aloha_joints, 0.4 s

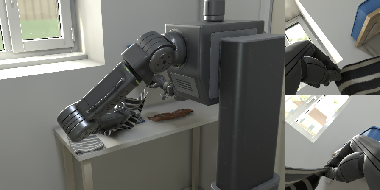R joints 29 37 -60 104 120 45 -79, 588 -99 1028, 85 16 -49, 48 10 87, 0, tips 10 36 104, 17 40 105, 1 40 107, -10 38 102, -23 40 92. L joints 24 49 -65 111 -80 -39 123, 521 103 1015, 81 -37 -45, -41 18 -89, 0, tips 14 -36 105, 18 -42 106, 7 -40 107, -11 -38 102, -23 -39 92. Torso joints 825. Base. Camera -655 707 1420, 82 -50 -29, -53 -85 -3
[0.426, 0.852, -1.130, 1.936, -1.398, -0.685, 2.154, 0.00, 0.014, -0.036, 0.105, 0.018, -0.042, 0.106, 0.007, -0.040, 0.107, -0.011, -0.038, 0.102, -0.023, -0.039, 0.092, 0.506, 0.649, -1.050, 1.818, 2.094, 0.783, -1.382, 0.00, 0.010, 0.036, 0.104, 0.017, 0.040, 0.105, 0.001, 0.040, 0.107, -0.010, 0.038, 0.102, -0.023, 0.040, 0.092, 0.825, 0.000, 0.000, 0.000]

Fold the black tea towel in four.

[0.496, 0.957, -1.081, 1.991, -1.430, -0.566, 2.301, 0.00, 0.015, -0.060, 0.095, 0.016, -0.028, 0.100, 0.004, -0.033, 0.102, -0.011, -0.039, 0.102, -0.023, -0.039, 0.092, 0.493, 0.693, -1.032, 1.980, 2.148, 0.864, -1.484, 0.00, 0.015, 0.059, 0.094, 0.015, 0.027, 0.099, 0.004, 0.032, 0.102, -0.010, 0.038, 0.102, -0.023, 0.040, 0.092, 0.825, 0.000, 0.000, 0.000]
